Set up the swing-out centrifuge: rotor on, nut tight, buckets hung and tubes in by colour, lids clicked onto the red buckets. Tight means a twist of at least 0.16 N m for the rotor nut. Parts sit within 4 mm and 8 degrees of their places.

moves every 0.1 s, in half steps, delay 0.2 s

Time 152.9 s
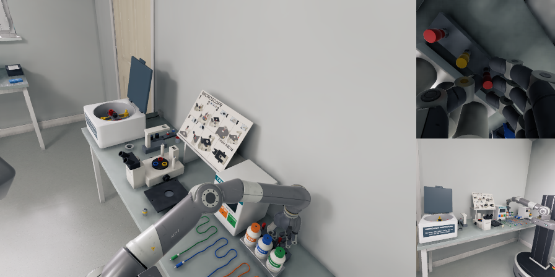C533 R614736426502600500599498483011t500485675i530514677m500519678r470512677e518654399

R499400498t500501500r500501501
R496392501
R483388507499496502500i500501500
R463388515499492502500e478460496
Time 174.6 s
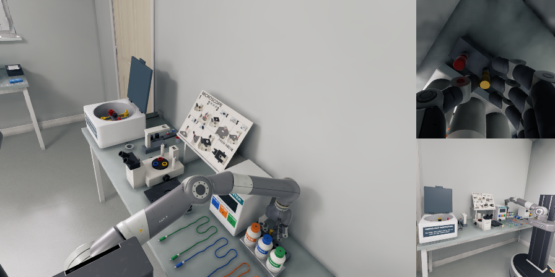C533 R606738435502600499596498473013t500480676i530516678m500517678r470516678e510656411

Rt500506498i500498499m500496499r500497499
Rt500508497i500496498m500495498r500496498
hold
Rt500507497i500497499m500493497r500497499
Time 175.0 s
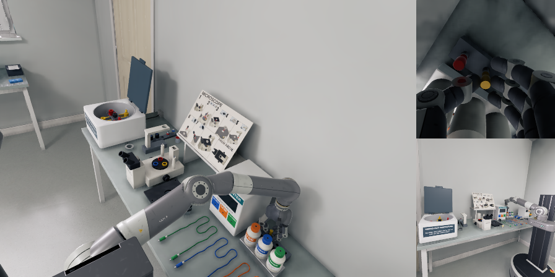C533 R606738435502600499596498473011t500482675i530515677m500517678r470514677e510656411

Rt500506498m500492498
hold
Rm500492497
R500496500t500507498i500498500m500490497r500498500
R500488500
R500470500
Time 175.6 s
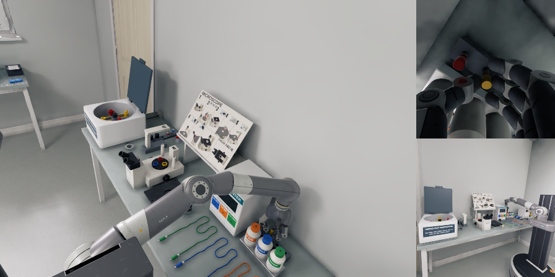C533 R606738435502600499596498473010t500483675i530512676m500517678r470510676e510656411

R500438500t500506498m500491497
R499412498t500504498i500501500m500492497r500501500
R499396498t500503499m500493498r500502501
R500390500t500502500i500502501
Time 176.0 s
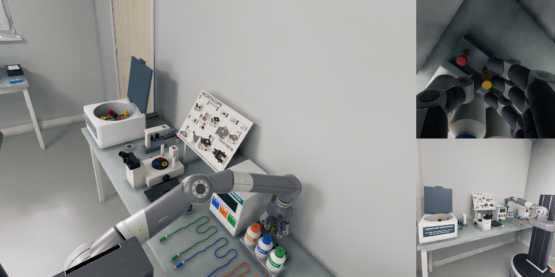C533 R606729435502600500596498473010t500484675i530510676m500517679r470509676e510652409

R498388501t500502500
R494390502501498502500t500502500m500494498
R483388507501494502500t500501499i500501500r500501500
R464390514500488500500i500502500
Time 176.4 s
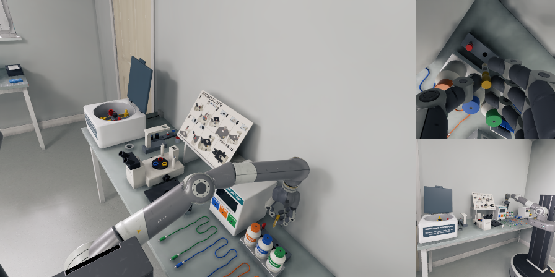C533 R606701435502600500596498473011t500482676i530512677m500517679r470511677e513647402

R433388527500480500500t500501500m500495499r500502501
R409388538498472501500
R397392541498468501500t500504499i500499500m500494498r500499500e417426531
R395408542499466502500m500495498r500499500e414432528
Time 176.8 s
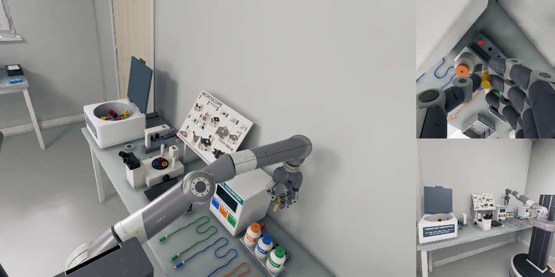C533 R596680439502600500599498484012t500481676i530514677m500516679r470512677e504634403

R393432542499466502500t500503499i500499500e409434523
R393458542499466502500t500502499r500501500e403440519
R394484544499466502500i500501500m500496498
R394498544498466501500
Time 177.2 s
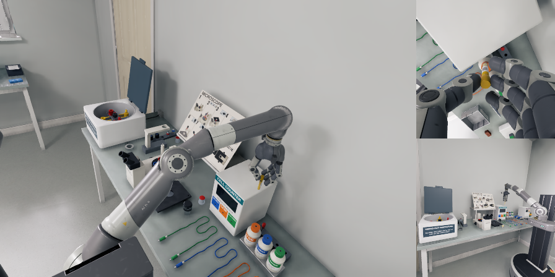C533 R573661448502600501600497509011t500481676i530513677m500516679r470511678e483619408

R394502544498466501500t500501500i500501501m500496499
R395500542500466500500t500502499m500495498
R397500541500466500500t500503499i500499500r500499500
R395500542499468502500
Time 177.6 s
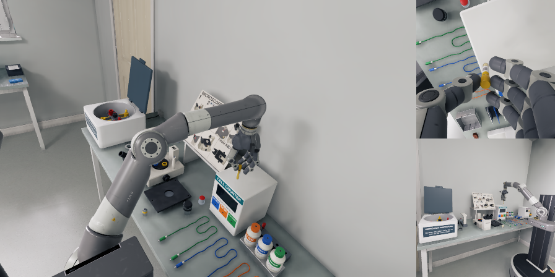C533 R550660458502600501594498535012t500481676i530514678m500516679r470512678e462608408

R396500543499468502500i500499500m500496499
R398500543498466501500
R398498543500466500500t500502499r500501500
R395498542501468502500i500501500
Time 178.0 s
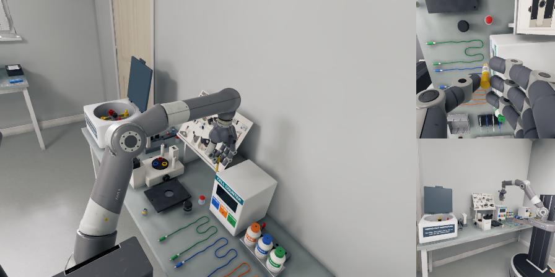C533 R527661467502600501582498557012t500481676i530513678m500516679r470512678e449602403

R397500541501468502500t500501500e457490487
R398508543498466501500
R396522543498466501500t500502499
R398544543501466502500t500503499
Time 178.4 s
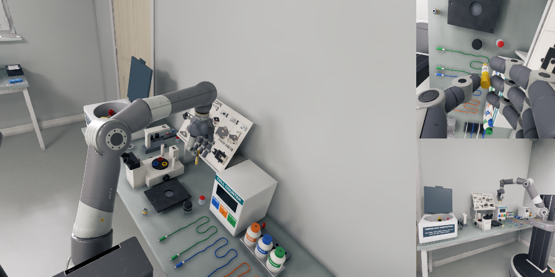C533 R505661476501600502565498576012t500481676i530514678m500516679r470512678e439599400

R398572543501468502500
R400592542500468500500i500499500
R405598539500470500500m500495498
R423596530502476499500
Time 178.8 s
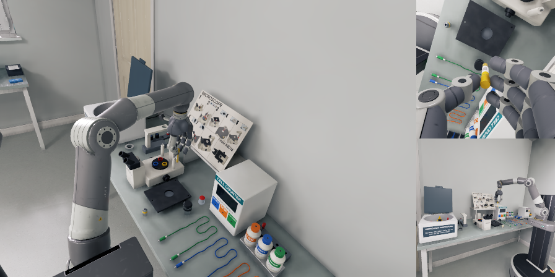C533 R479676487501600501541499591012t500481676i530514678m500516679r470513678e432600400

R453588519502484499500m500496498
R478574510
R493546504501498502500m500496499
R500522500
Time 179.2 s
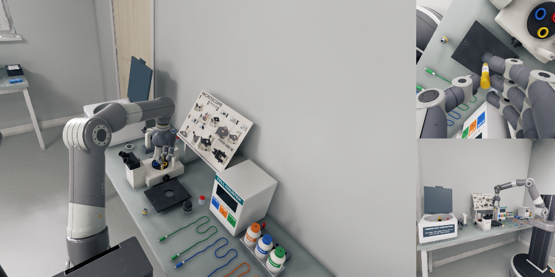C533 R467695492501600501528499596012t500481676i530513678m500516679r470513678e427602403

hold
hold
hold
Ri500501500 B501500500
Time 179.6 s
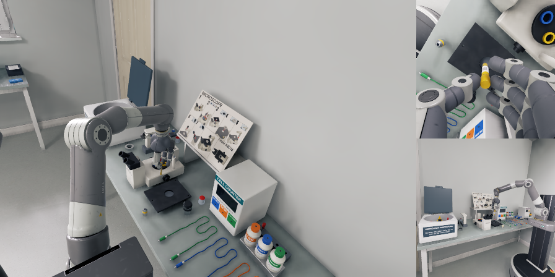C533 R467698492500600501528499596012t500481676i530513678m500516679r470513678e427603404

Rt500502500 B506500500
B515500500
B524500500
B531500501
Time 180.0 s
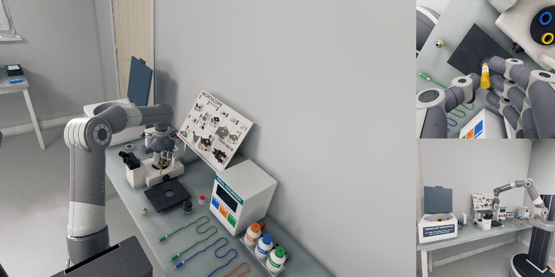C533 R465698495500600502528498596012t500481676i530514678m500516679r470513678e426603407

Rt500502499m500497499 B539500501
B546500501
B552500502
B557500502
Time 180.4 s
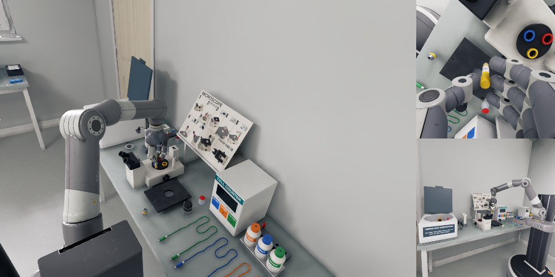C533 R453698510500600502528498596012t500481676i530514678m500516679r470513678e416603420

B562500502
R498500501 B565500501
B568500501
B570500502
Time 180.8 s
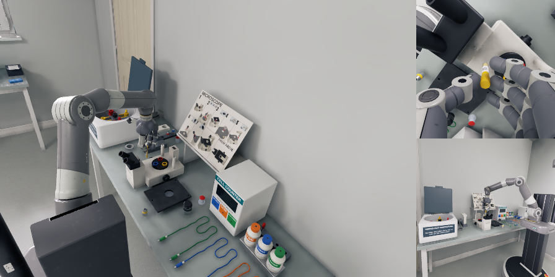C533 R438698529500600501527499596012t500481676i530514678m500516679r470513678e399603441

B570500502
B569500502
B567500501
B564500501
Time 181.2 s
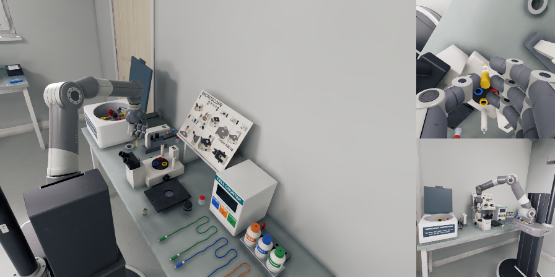C533 R419698553500600501527499596012t500481676i530514678m500516679r470513678e380603465

B560500501
B555500502
B549500501
B543500501
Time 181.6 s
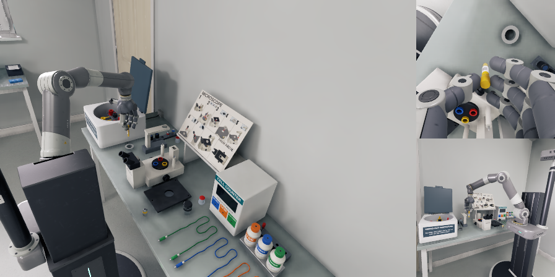C533 R400698577500600501527499596012t500481676i530514678m500516679r470513678e363603486

B536500501
B528500501
B519500500
B511500500
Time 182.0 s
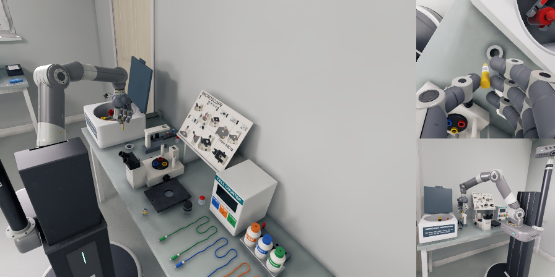C533 R391698589501600501526499596012t500481676i530514678m500516679r470513678e353603499

hold
hold
hold
hold
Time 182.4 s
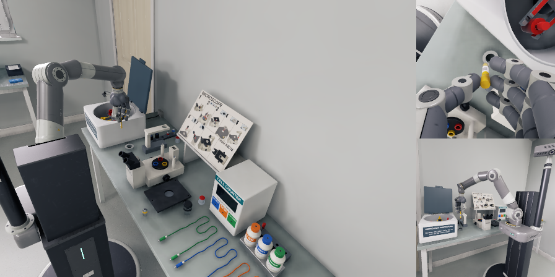C533 R390698590500600501526499596012t500481676i530514678m500516679r470513678e351603501

hold
R495492504500498500500
R486478510500496500500
R466456528500492500500
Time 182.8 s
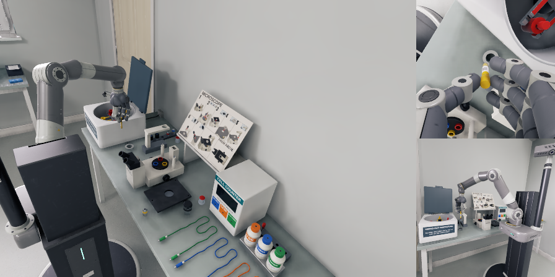C533 R389697590500600501525499597012t500481676i530514678m500516679r470513678e351603501

R446440546500486500500
R431442559500482500500
R424454563500480500500
R423476565500478500500
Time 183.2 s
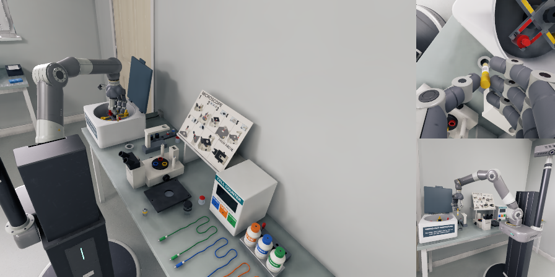C533 R377685601500600502515498599012t500481676i530514678m500516679r470513678e350605504

R421494568500478500500
R419504568500478500500
R423508565501478502500
R431522557502482501500
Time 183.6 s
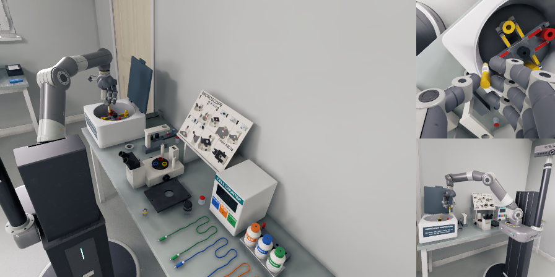C533 R359683615501600501498499600012t500481676i530514678m500516679r470513678e347615515

R443542549502484501500
R463558531
R483562515501496502500
R495544505
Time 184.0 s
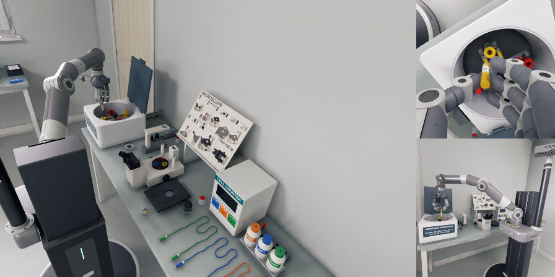C533 R349691624500600501488499599012t500481676i530514678m500516679r470513678e345626524

R500524500
R500510500502500499500
hold
hold
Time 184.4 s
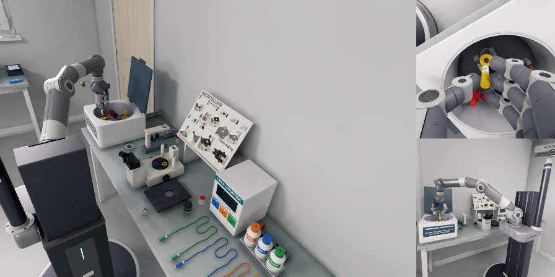C533 R348698624500600502488498599012t500481676i530514678m500516679r470513678e344627525

hold
R499502502498498501500
R497508505496498499500
R497520505
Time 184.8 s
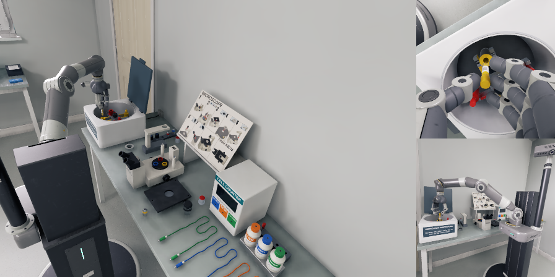C533 R348698625500600501487499599012t500481676i530514678m500516679r470513678e344628525

R499528502
R500532500
R502536499
R500540500
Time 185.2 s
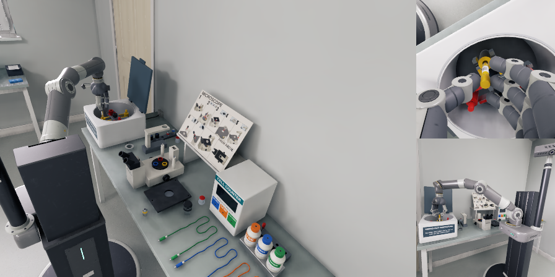C533 R348705625500600500487500599012t500481676i530514678m500516679r470513678e344631527

R499542498
R501542498e488506501
R501538498
R500526500
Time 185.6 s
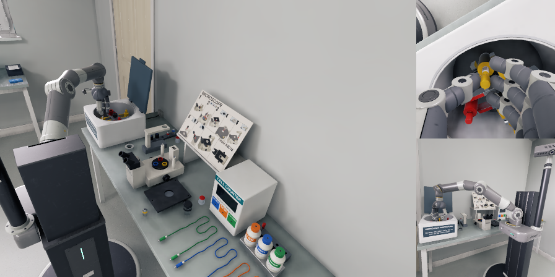C533 R348714625500600500487500599012t500481676i530514678m500516679r470513678e342632527

R502514499
hold
R500500500
hold
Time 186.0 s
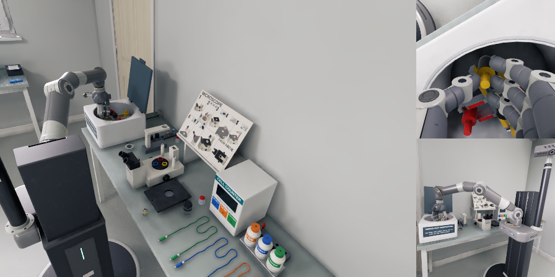C533 R348717625500600500487500599012t500481676i530514678m500516679r470513678e341633528

hold
Rt500501500m500498499
Rm500499500
Rt500499500i500501500m500501500r500501500
Rt500498500i500503500m500502500r500503500
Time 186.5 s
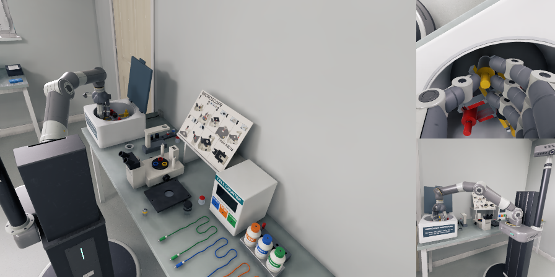C533 R348717625500600500487500599013t500481676i530514678m500517679r470513678e341633528

Rt500496500i500504500m500503500r500504500
Rt500495500i500505500m500504500r500505500
Rt500494499i500508500m500507499r500509500
Rt500496499
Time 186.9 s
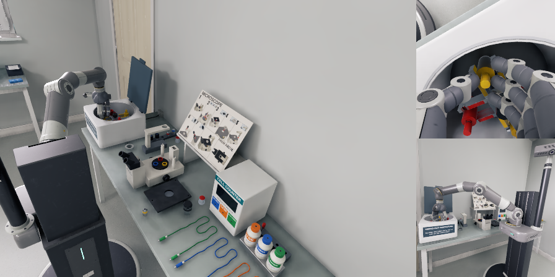C533 R348717625500600500487500599019t500477676i530518678m500519679r470516678e341633528

Rm500503499
hold
R500498500
R501490498
R509478493500502500500
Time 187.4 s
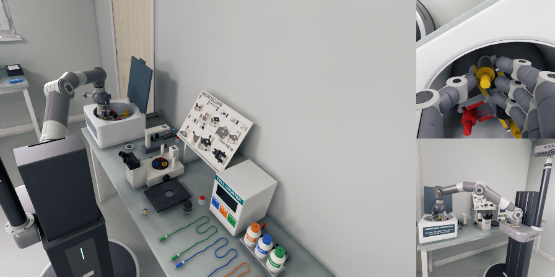C533 R348717625500600500487500599027t500474676i530524678m500524678r470524678e341633528

R527450478501506502500
R548424462501512502500
R570410445499516504500
R582420436499520504500
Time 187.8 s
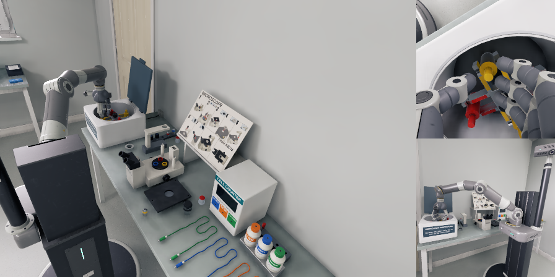C533 R352709622500600500490500599027t500474675i530524678m500524678r470524678e343625523

R589450432499520504500
R588476430499520504500
R588492430499520502500
R587500432499522502500
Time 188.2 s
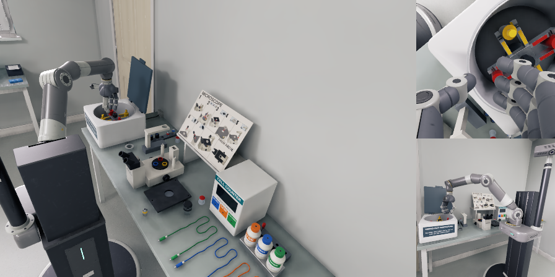C533 R370695608496600501504499600027t500474675i530524678m500524678r470524678e350610511

R582518436499520504500e519476472
R571536443499516502500
R548554462498512501500
R526564480
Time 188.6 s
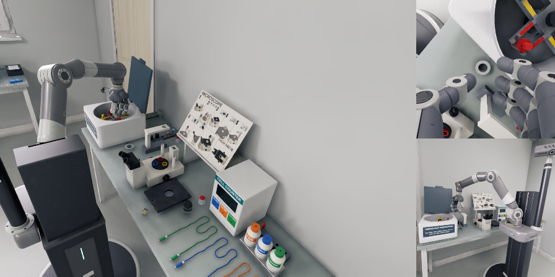C533 R389697593493600502520499598027t500474675i530524678m500524678r470524678e355604504

R509552493500502500500
R501530498
R499510498
R500502500
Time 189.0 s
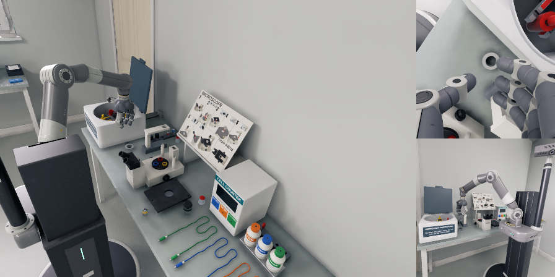C533 R394709589493600502524500597027t500474675i530524678m500524678r470524678e356605506

hold
hold
hold
B494500500
B485500500
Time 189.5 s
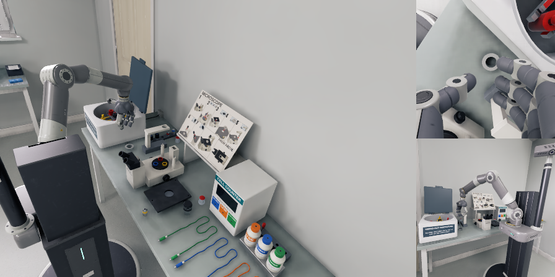C533 R394709589493600502524499597027t500474675i530524678m500524678r470524678e356606506

B474500499
B464500499
B455500498
B447500498
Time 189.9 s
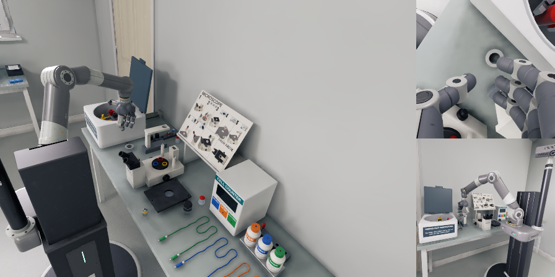C533 R399709583493600502524500597027t500474675i530524678m500524678r470524678e362606498

B441500498
B437500498
B435500497
B434500497
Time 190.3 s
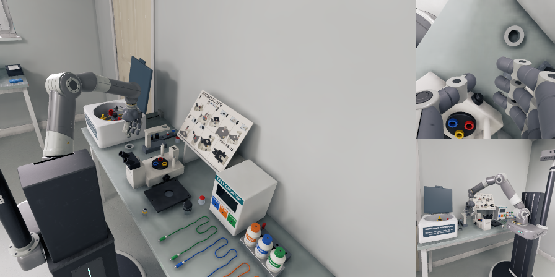C533 R416709561493600502524499597027t500474675i530524678m500524678r470524678e378606478

B435500497
B438500497
B444500498
B450500498
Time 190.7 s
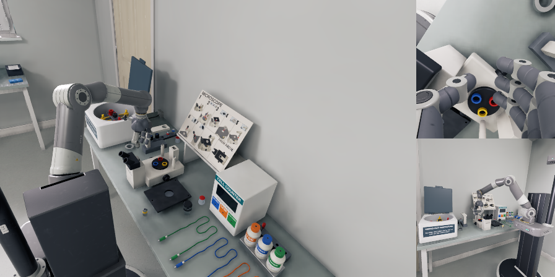C533 R433709541493600502525499597027t500473675i530524678m500524678r470524678e396606455

B458500498
B467500499
B477500499
B488500500
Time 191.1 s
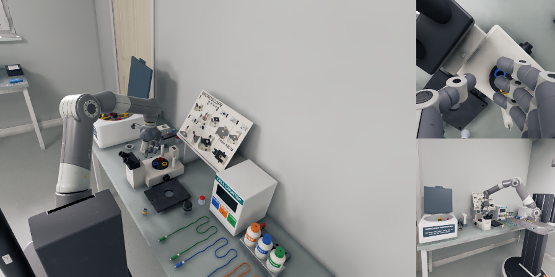C533 R447709523493600503526499597027t500473675i530524678m500524678r470524678e408605440

hold
hold
hold
hold
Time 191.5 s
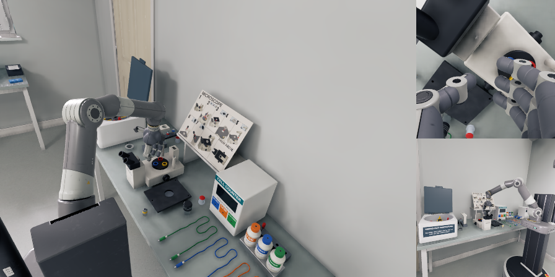C533 R449709521493600503526499597027t500474675i530524678m500524678r470524678e410606438

hold
hold
R507490496500502500500
R520476488501506502500
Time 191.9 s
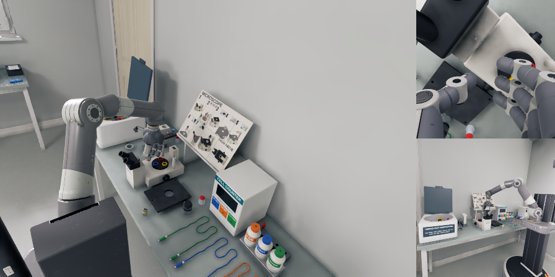C533 R449709521493600502526499597027t500474675i530524678m500524678r470524678e409606438

R547448475501512502500
R574420461501520504500
R590398452502524506500
R598394448502526506500
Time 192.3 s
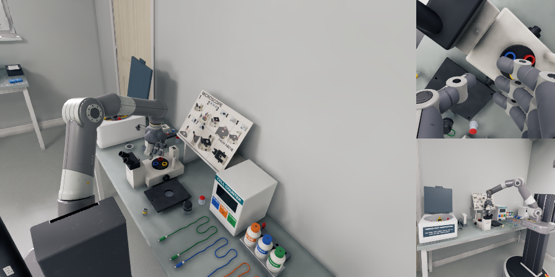C533 R459698516492600504535499594027t500473675i530524678m500524678r470524678e413602433

R599406445501528504500
R599426445501528504500
R599454445502526506500
R600482447504526505500
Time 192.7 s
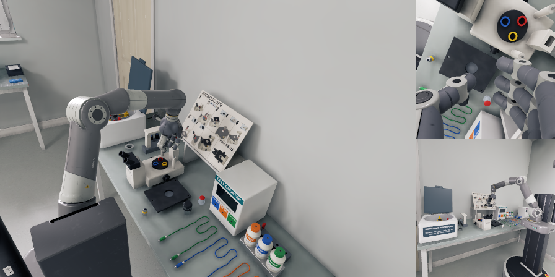C533 R477680505490599507551499586027t500473675i530524678m500524678r470524678e422598426

R600498447503528503500
R599500445503528503500
R599500445503526503500
R601500445503526503500
